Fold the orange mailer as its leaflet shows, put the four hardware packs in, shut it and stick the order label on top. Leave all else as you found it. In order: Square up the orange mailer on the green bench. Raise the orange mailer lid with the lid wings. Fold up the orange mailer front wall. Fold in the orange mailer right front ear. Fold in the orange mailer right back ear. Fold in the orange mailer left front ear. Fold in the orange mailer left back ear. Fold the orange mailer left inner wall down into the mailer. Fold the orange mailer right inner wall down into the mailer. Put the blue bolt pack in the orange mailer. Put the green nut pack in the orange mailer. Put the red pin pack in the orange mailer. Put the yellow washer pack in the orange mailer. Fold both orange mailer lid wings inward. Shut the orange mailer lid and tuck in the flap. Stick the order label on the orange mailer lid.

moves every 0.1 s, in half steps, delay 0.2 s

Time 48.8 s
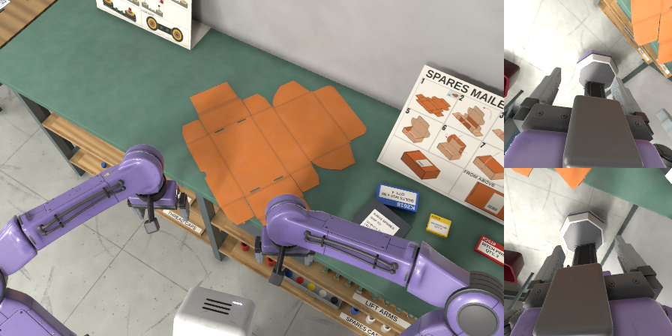C560 R513746331500600500600500494094e586683290 L445740356500600500600500494094e381685302

hold
R500496500 L500496500
R500484500e500484500 L500484500e500484500
R500468500e500468500 L500468500e500468500
R500450500e500452500 L500450500e500452500
R500436498e498442496 L500436500e502442498
R500432500e498440496 L500432500e502438496
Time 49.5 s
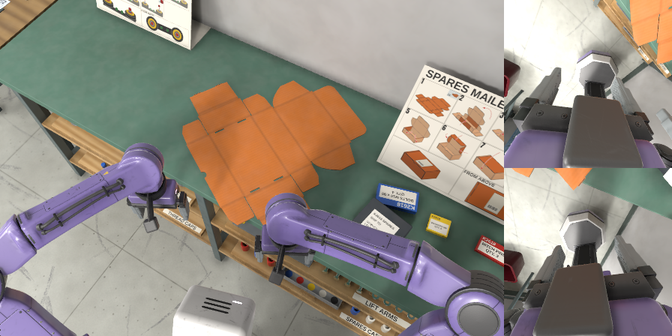C560 R513744331500600500600500494094e586682290 L445738356500600500600500494094e381684302

R500434500e498440496 L500434500e502440498
R500440500e500442500 L500440498e500442498
R500444500e500444500 L500444500e500444500
R500446500e500444502 L500446500e500444500
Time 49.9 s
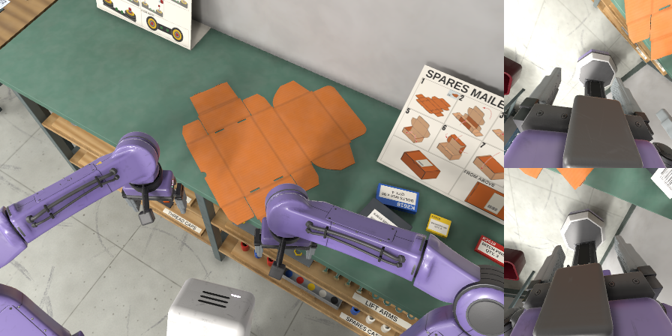C560 R513735331500600500600500494094e586673290 L445729356500600500600500494094e381674302

R500444500e500444500 L500444500e500444500
R500446500e500444500 L500446500e500444500
R500444500e500444500 L500444500e500444500
R500450500e502446502 L500450500e498446502
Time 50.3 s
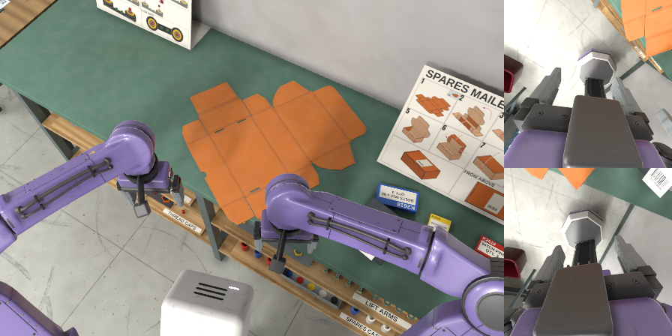C560 R513725331500600500600500494094e586664290 L445719356500600500600500494094e381666302

R500462500e502452506 L500462500e496454504
hold
hold
hold
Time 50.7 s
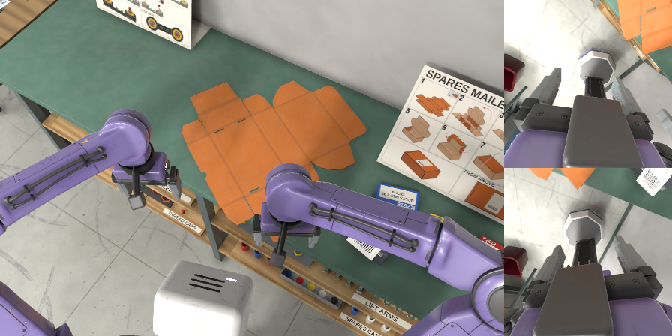C560 R513717331500600500600500494094e586655290 L445711356500600500600500494094e381657302

L500498500
hold
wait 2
L500500500
L502508498498504500500
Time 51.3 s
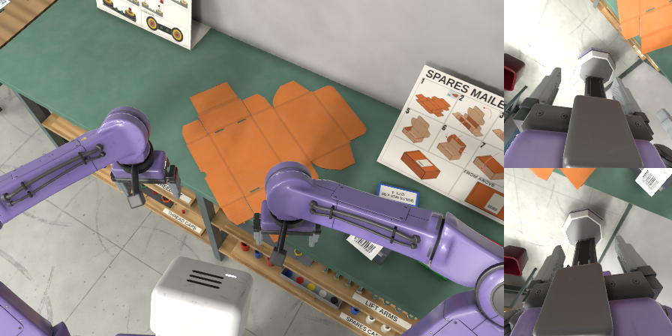C560 R513716331500600500600500494094e586653291 L445710356500600500600500494094e381655302

L504520494496508502500e494516516
L506536490494514502500e488532528
L508550488492518502500e481548540
L508562486492524500500e477562546
L506570484492526500500e473576548
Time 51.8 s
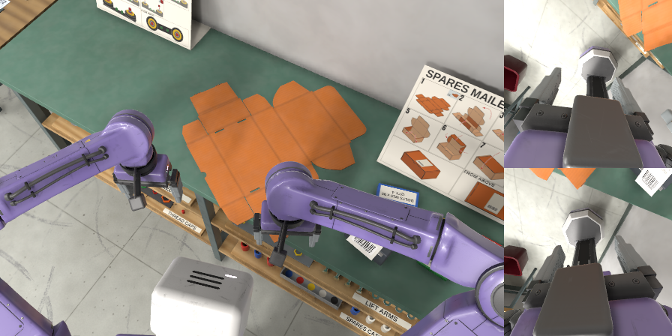C560 R513716331500600500600500494094e586653290 L445713356499600498600501491094e380657304

L504576480494528498500e469590546
L500578480496528498500e465600542
L494578482498526496500e462608535
L488578484500522494500e462610523
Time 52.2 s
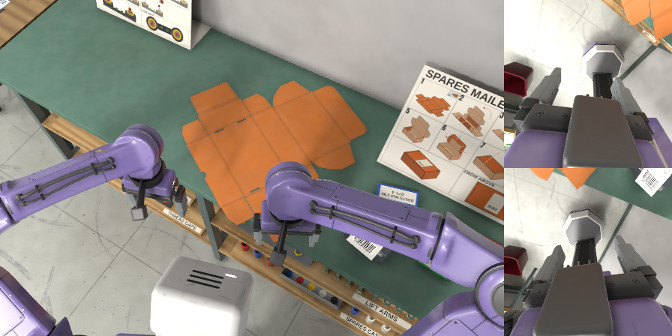C560 R513716331500600500600500494094e586653290 L446724353499600494597500476094e376668312

L482574486502518494500e462610511
L476568490504514496500e462602499
L470560492506510498500e466594490
L468554494506506500500e466584482
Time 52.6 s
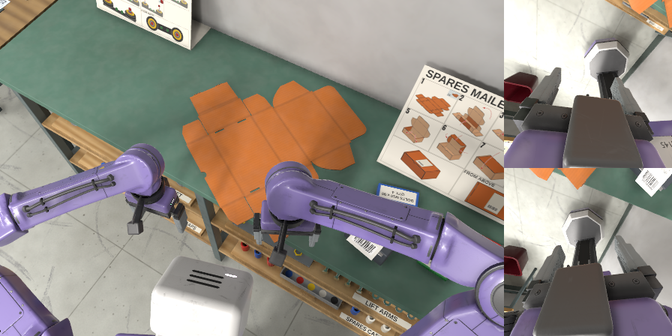C560 R513716331500600500600500494094e586653290 L445737350500600494593497464094e370685316

L466546494508504500500e470572476
L470538496e474558476
L472530496506500502500e482544480
L480522498e486530484
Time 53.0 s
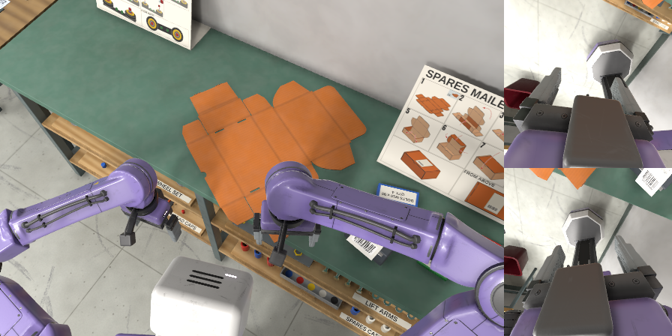C560 R513716331500600500600500494094e586653290 L440744350501600497592498461094e365699314

Le492518492
L494506500502500502500
hold
hold
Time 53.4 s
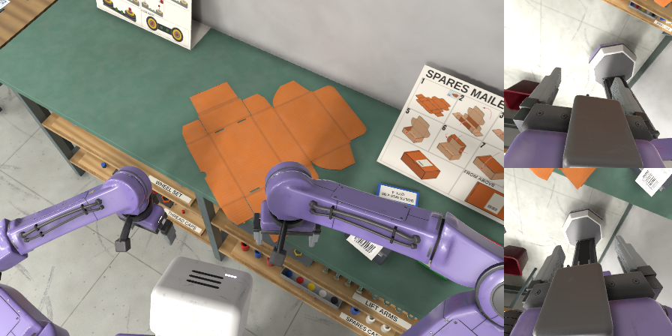C560 R513716331500600500600500494094e586653290 L437748349500600499592499461094e362705311

hold
B500500502
B502500509
B504500521
L498500500 B507500533
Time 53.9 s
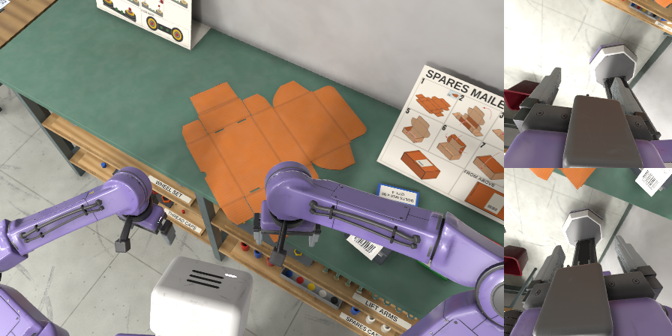C560 R513716331500600500600500495094e586653291 L436749349500600500592500461094e362705311

B509500545
B512501554
R498500500 L498500498 B514501564
B515501570
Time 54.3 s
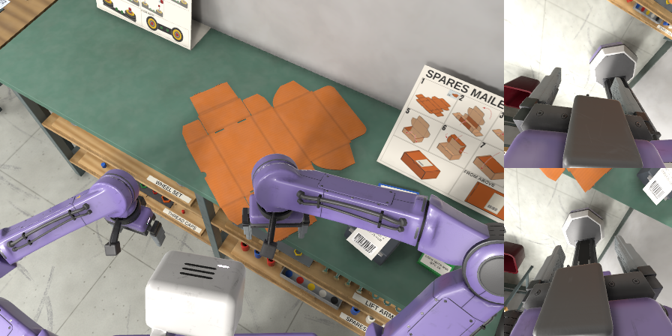C560 R507716336500600500600500503094e583653301 L428748347500600500595500468094e358705304

B516501576
R498498500 B517501581
B518501584
L498500500 B518501585
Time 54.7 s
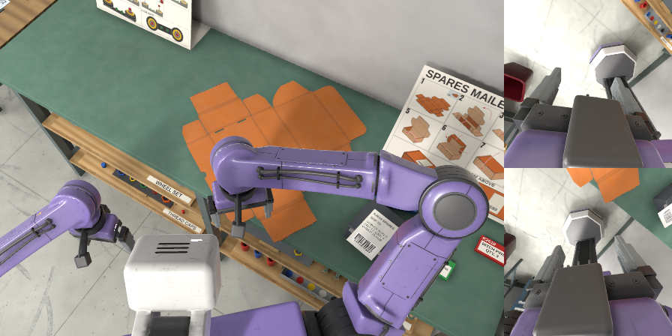C560 R489716345500600500598500522094e570653326 L410749341500600500599500487094e349705284

R498500500 B518501584
B517501582
R500500498 B516501578
B515501572
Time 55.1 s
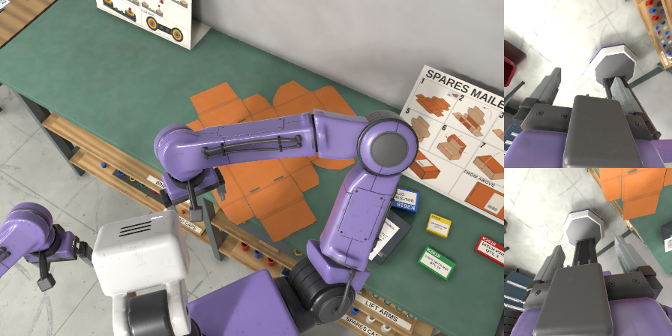C560 R465716351500600500590500544094e549653351 L389749329500600500599500511094e343705259

B514501564
B512501554
B509501544
B507501533
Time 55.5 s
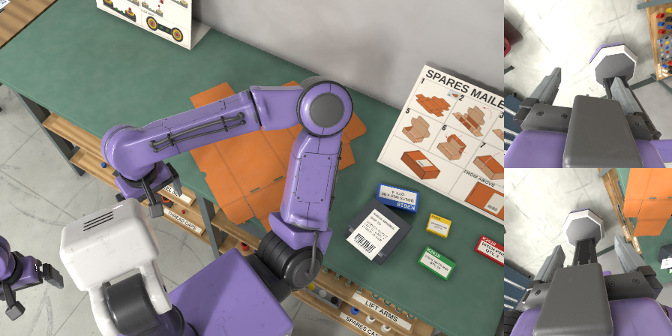C560 R443716352500600500579500562094e525653369 L374749314500600500595500531094e344705237

R504500500 L504500500 B505501522
L502500502
R504500502 L502500504 B504500494
B511500477
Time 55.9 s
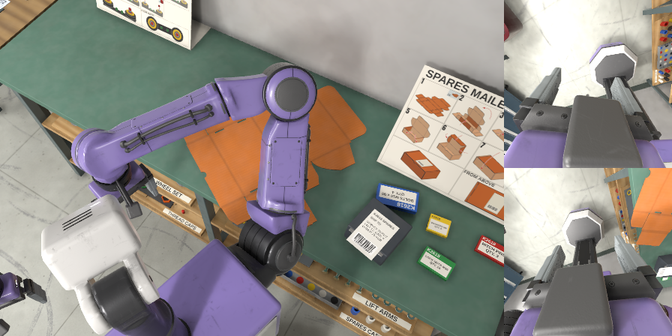C560 R433716350500600500572500570094e513653376 L368749306500600500591500541094e346705226

L502498504 B521500459
B529499444
B535498431
R500502506 L500502506 B538498425
